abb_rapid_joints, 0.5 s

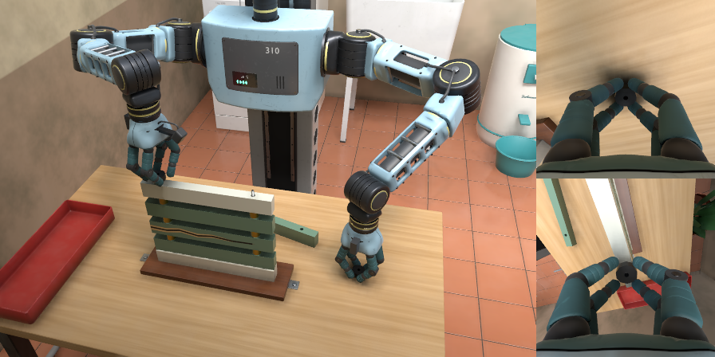R joints 106 25 -90 78 -78 100 -110, 522 -103 264, 0 0 -100, 96 -27 0, 17, tips 19 -16 131, 19 17 131, -19 17 131, -19 -16 131. L joints 99 61 -122 101 -91 65 114, 459 313 18, 0 0 -100, 27 96 0, 5, tips 19 11 131, 19 -11 131, -19 -11 131, -19 11 131. Torso joints 631. Base. Camera 1229 345 839, -77 -23 -60, -26 96 -4
T_ROB_R: MoveAbsJ [105.8,25.4,-89.8,78.1,-77.5,99.7,-110.4], vmax, fine, tool0;
T_ROB_R: g_MoveTo 16.9;
T_ROB_R: Set_thumb [18.5,-16.3,131.1];
T_ROB_R: Set_index [18.6,16.8,131.3];
T_ROB_R: Set_middle [-18.6,16.6,131.2];
T_ROB_R: Set_ring [-18.6,-16.2,131.1];
T_ROB_L: MoveAbsJ [98.7,61.0,-122.1,101.4,-91.1,65.2,113.7], vmax, fine, tool0;
T_ROB_L: g_MoveTo 5.0;
T_ROB_L: Set_thumb [18.6,10.6,131.2];
T_ROB_L: Set_index [18.6,-10.6,131.2];
T_ROB_L: Set_middle [-18.6,-10.5,130.8];
T_ROB_L: Set_ring [-18.6,10.8,131.1];
Set_torso [630.7];
Set_base [0.0,0.0,0.0];

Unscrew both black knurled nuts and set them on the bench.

T_ROB_R: MoveAbsJ [105.6,25.0,-89.8,77.7,-77.6,99.6,-111.2], vmax, fine, tool0;
T_ROB_R: g_MoveTo 5.9;
T_ROB_R: Set_thumb [18.5,-11.3,131.1];
T_ROB_R: Set_index [18.6,10.3,130.4];
T_ROB_R: Set_middle [-18.6,10.4,130.3];
T_ROB_R: Set_ring [-18.6,-10.6,130.1];
T_ROB_L: g_MoveTo 4.2;
T_ROB_L: Set_thumb [18.6,10.3,131.1];
T_ROB_L: Set_index [18.6,-9.7,131.3];
T_ROB_L: Set_middle [-18.6,-10.6,130.9];
T_ROB_L: Set_ring [-18.6,10.5,130.7];
Set_base [-0.2,0.0,0.0];
